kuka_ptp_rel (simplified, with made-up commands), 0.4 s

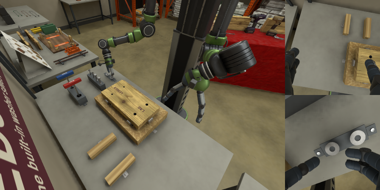R joints 35 -1 80 38 -91 71, 399 -361 850, 0 0 -100, -34 -94 0, 44, tips 0 -31 129, 12 30 131, -12 30 131. L joints 28 1 121 50 -107 78, 508 327 1132, 47 4 -88, 9 -100 0, 126, tips 0 75 145, 12 -73 147, -12 -74 147. Torso joints 812. Base. Camera 834 429 1525, -49 -47 -73, -71 71 2

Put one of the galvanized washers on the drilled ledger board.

R: PTP_REL {A1 0.03, A2 1.74, A3 -6.82, A4 0.12, A5 3.95, A6 -3.19}
R: GRIP(44.2)
